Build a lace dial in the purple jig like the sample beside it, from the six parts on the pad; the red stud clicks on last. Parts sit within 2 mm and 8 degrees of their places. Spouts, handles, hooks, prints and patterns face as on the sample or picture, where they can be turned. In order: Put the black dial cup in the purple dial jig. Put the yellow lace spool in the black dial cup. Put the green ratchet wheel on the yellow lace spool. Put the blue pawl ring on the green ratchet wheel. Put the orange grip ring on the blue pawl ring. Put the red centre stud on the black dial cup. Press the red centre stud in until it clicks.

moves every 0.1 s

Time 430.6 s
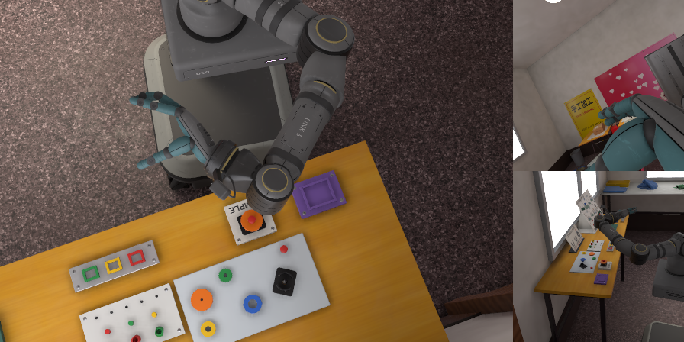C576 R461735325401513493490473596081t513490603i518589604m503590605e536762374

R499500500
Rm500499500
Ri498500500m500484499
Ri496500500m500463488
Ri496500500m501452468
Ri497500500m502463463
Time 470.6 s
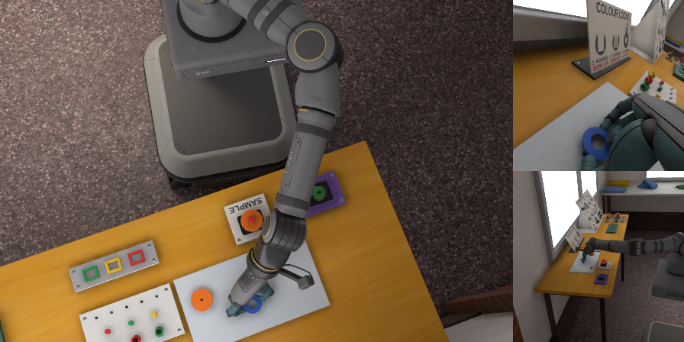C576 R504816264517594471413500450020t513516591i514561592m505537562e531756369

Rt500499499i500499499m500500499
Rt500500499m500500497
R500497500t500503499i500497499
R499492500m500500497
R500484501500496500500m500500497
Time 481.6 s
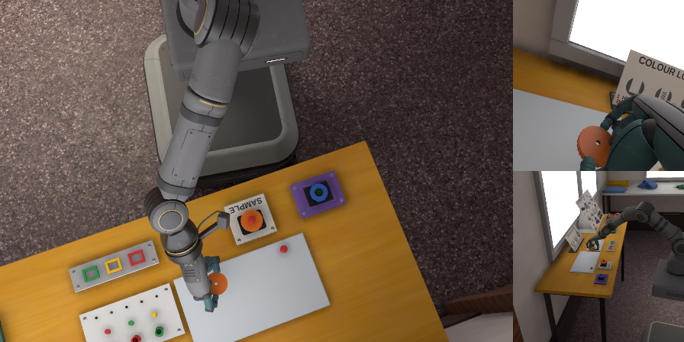C576 R490802275537593498496500400023t514514590i513564592m505537557e494722364

R554489549501504500500e520462546
R556495551501504500500e516467545
R556498552501504500500e512471544
R556500552501504500500i501496499
R556501552501504500500t500502500m500500499
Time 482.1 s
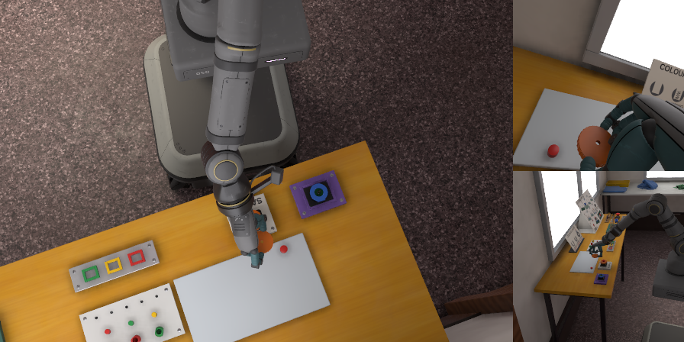C576 R511800294537593496490500401023t514514590i513564592m505537557e500709381

R556501552501504500500t500501500i501497499
R555503552501504500500i500497499
R553506551501503500500
R547512546501504500500
R540516538501504500500
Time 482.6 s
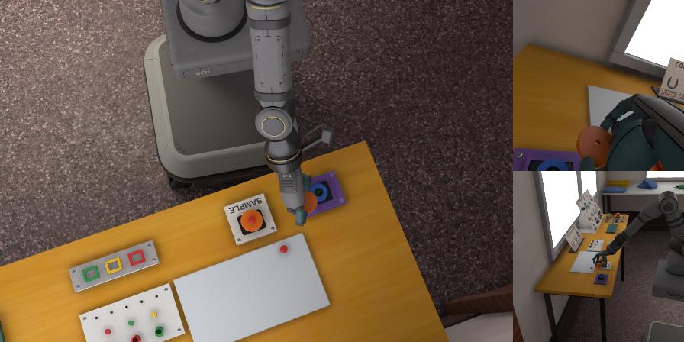C576 R532802313537593495485501401024t514514591i513564592m505537557e504704395

R528519526500504500500
R518518515
R508513507
R503508503500501500500
R501503501
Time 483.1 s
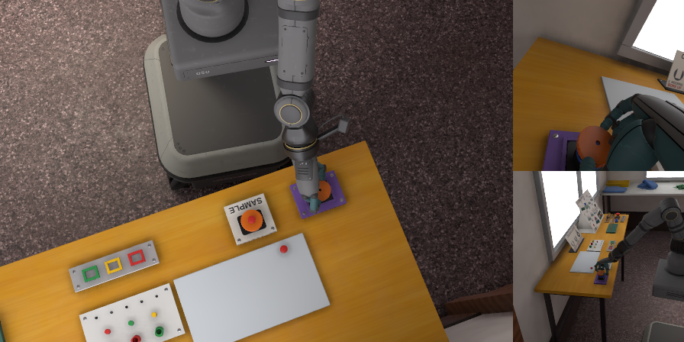C576 R538808318537593494482500402024t514514591i513564592m505537557e516708401

hold
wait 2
R499500499500500499500
R498501499
R498503499
R499505499500500499500
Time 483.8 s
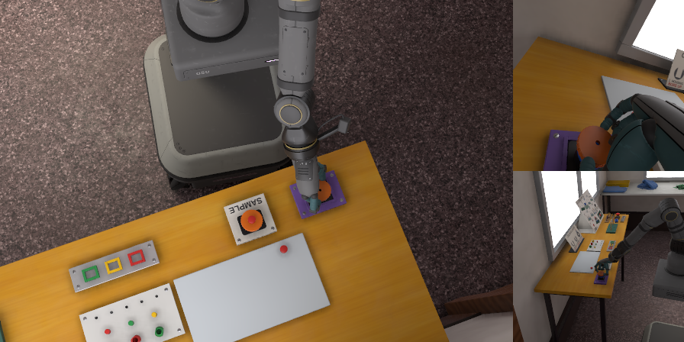C576 R538808318537593494481501402024t514514591i513564592m505537557e517708401

R499506499
R499507500
R499507500
R499506500
hold
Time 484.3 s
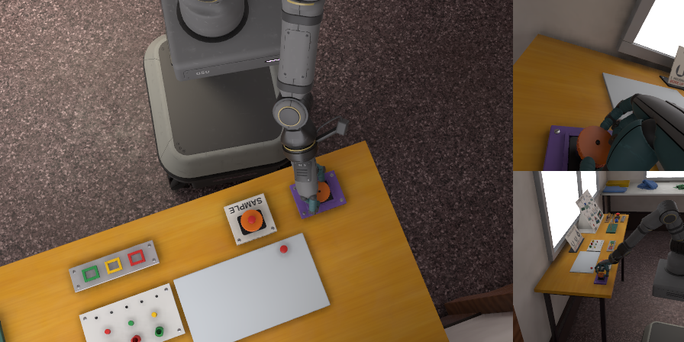C576 R537811318538592494481501402024t514514591i513564592m505537557e520710400

R500502499
hold
hold
hold
R499500500500500501500i501498499
R499500500500500502500t500501500i500499500
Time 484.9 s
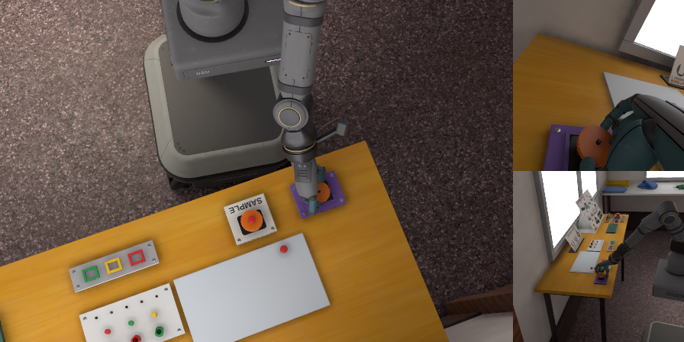C576 R538811318537593493481501402024t514514591i514564591m505537557e520711400

R499499500t500499500i500501500
R499497499t499498500
R499490499500501500500t499498500i500502500
R497482497500502500500t498497500i499502500
R492474490500504499500t499497501i499504500m500500501
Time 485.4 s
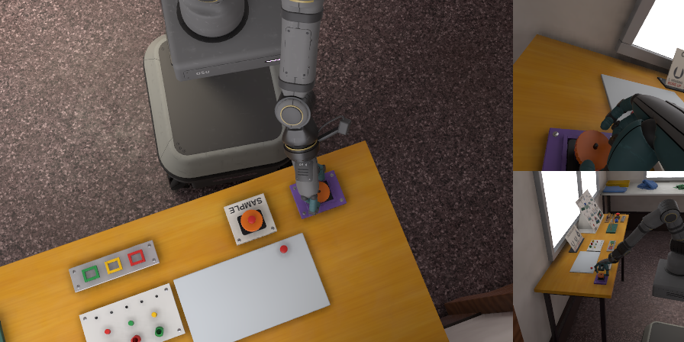C576 R537808318536593493480500402028t512511591i513566592m505537557e518709401

R484472481499507498500t500498500m500500503
R474475468499508497500m500500504
R467482458499509497500m500500504
R461492450499509497500
R460500448499510497500m500500502
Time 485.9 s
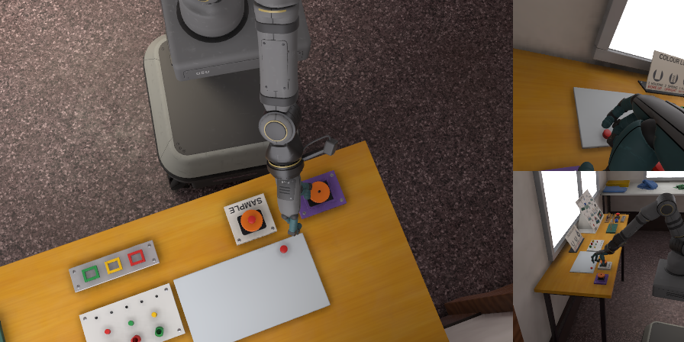C576 R527801304538592488470500405030t513510591i513569592m505537561e507705394

R463511453499510497500e495514462
R469520462499510497500e507520466
R478526474499509497500e519523474
R487526484498509497500e526523483
R493519492e523517491
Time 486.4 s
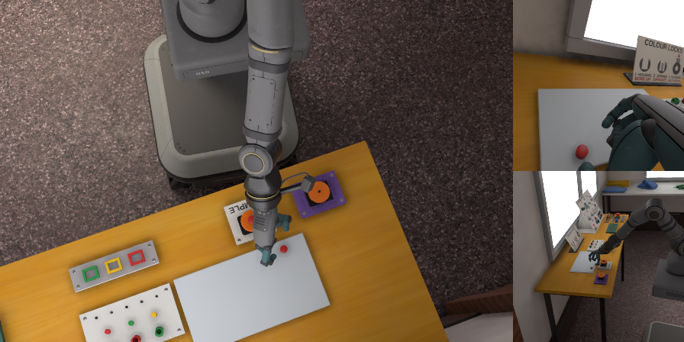C576 R518809292540590482458501409030t513510591i513569592m505537562e509712382

hold
hold
R499501500500501500500
hold
hold
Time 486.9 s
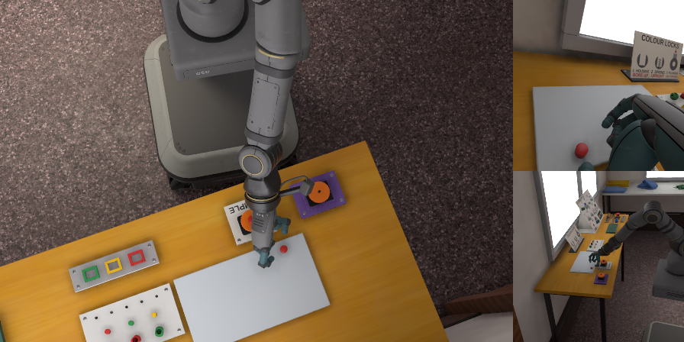C576 R517810292540590481456500410030t513510591i513569592m505537562e513715381

R503504498t500503500i500498500
R506509497t501509500i501492500
R507514496500500501500i501493500
R507516496t500503499i500497499m500500499
R504514497t500498500i500498500m499500500
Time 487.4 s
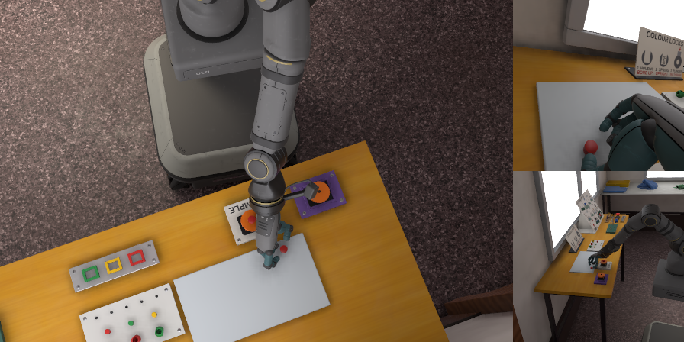C576 R519814291539590481456500410020t513517591i514563591m505537562e516718380

R503511498t500499500i500495500
R501507499t501501500m500500501
Rt501503500
Rt501504500i500499500
Rt500502499i501498499m500500499
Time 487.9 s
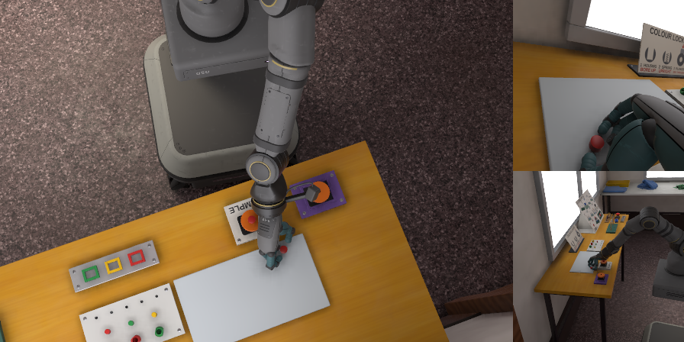C576 R520817290539590480456500410016t514519591i514558592m505537563e519720379

Ri500498499m500500497
Rt499501499i500497499
Rt500501500m500500497
Rm500500498
Rt500501500i500499500m500500498
Rt500502500i500498500
Rm500500499
Rt500502500i500498500m500500499
Rt500502500i500498500
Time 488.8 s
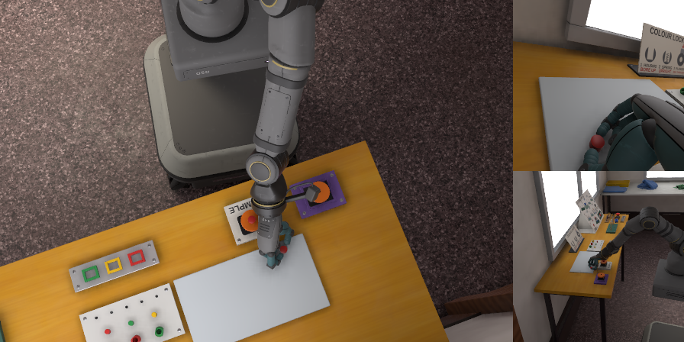C576 R520817290539590480456500410009t514523590i515553591m505537557e519720379

Rt500502500
Rt500502500i500498500
Rt500502500i500498500
Ri500498500
hold
Rt500502500i500498500
R499499500
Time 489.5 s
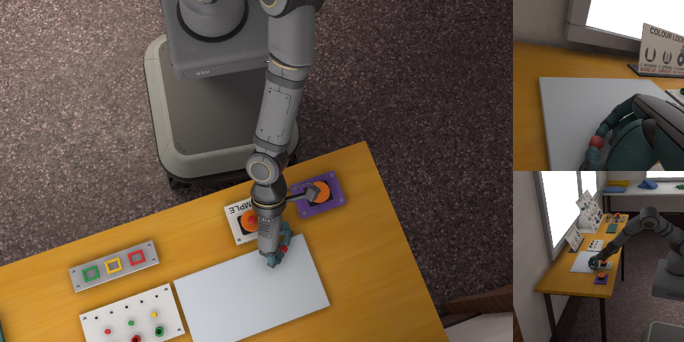C576 R520817290539590480456500410006t514525590i515551591m505537557e519720379

R499494500
R499487500500499500500i500498499
R502477503500497500500t500502499
R506469509500494500500
R514468523500492500500
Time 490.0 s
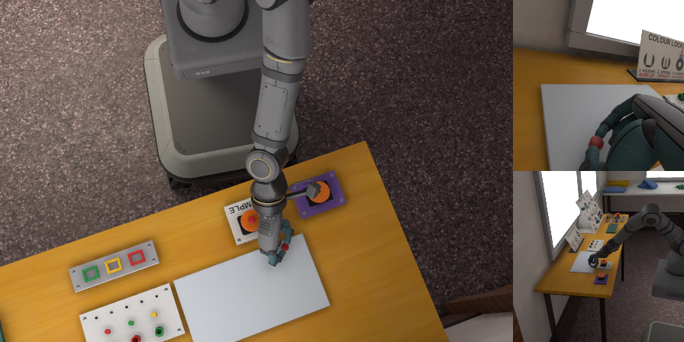C576 R520811291539590481458500409005t514526590i515550591m505537557e515716381

R522471537500490500500
R531480549500489500500
R534490554501489500500
R533498552501489500500
R529504546501490500500
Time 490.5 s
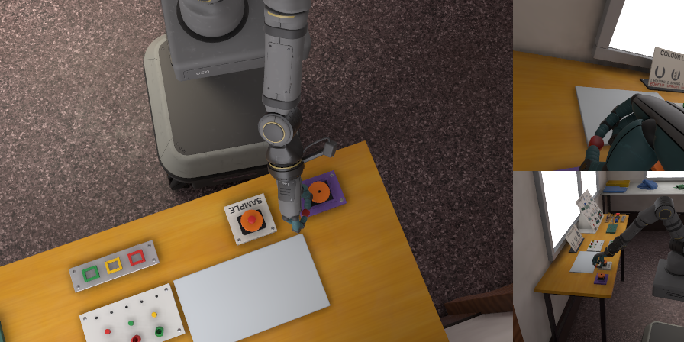C576 R531804308541590487471500404005t514526590i515550591m505537557e513708395

R522508535500490500500
R515512524500492500500
R508510513500494500500
hold
hold
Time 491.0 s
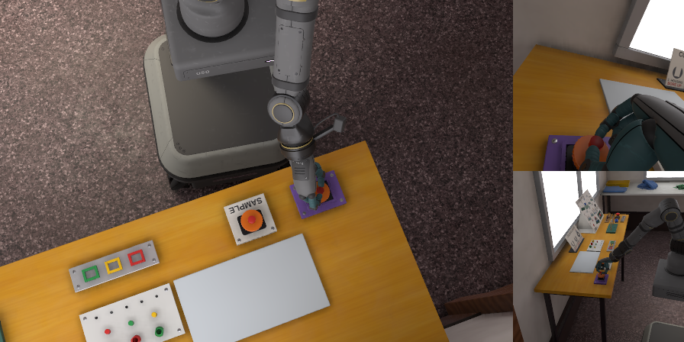C576 R537807318542590491481499402005t514526590i515550591m505537557e517708401

hold
hold
R499500499499500499500
R499501499
R499502500
R499504500
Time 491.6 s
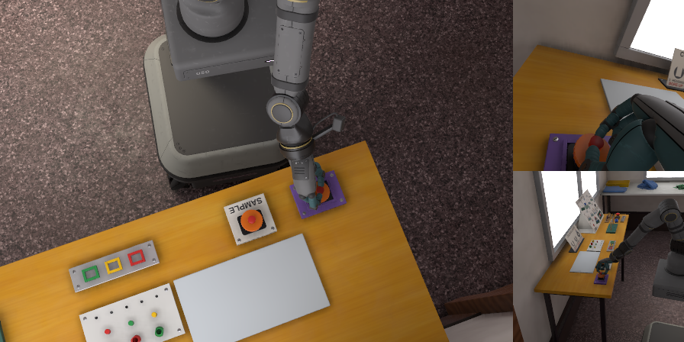C576 R537808318543590491481499402005t514526590i515550591m505537557e518709401

R499504500
R499504499
R499503499
hold
hold
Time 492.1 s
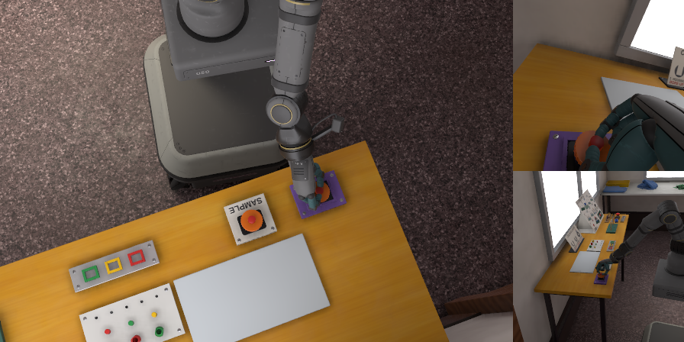C576 R537809318543590490481499402005t514526590i515550591m505537557e520710400

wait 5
R499500499t500501500i500499500
R499499499t500500501i500499500
Rt500499500i500501500
R499497499t500498500i500502500
R499494499i500503500
R498491499t500498500i500502500
R498492499
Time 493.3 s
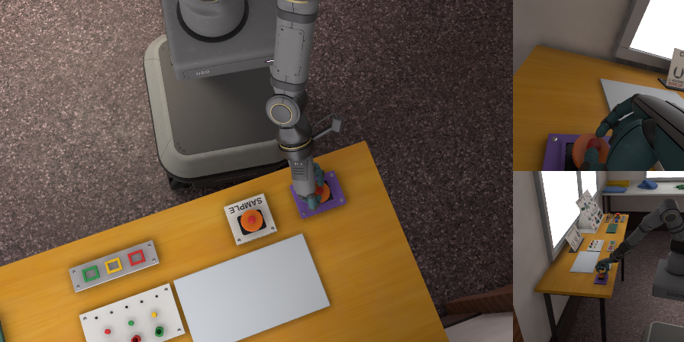C576 R537807318543590490481499402009t514523590i515553591m505537557e518709401

Rt500501500i499502500m500500503
R499497500t500501500m500500504
Rm500500504
R500499500m500500503
hold
Rt500503500i500498500
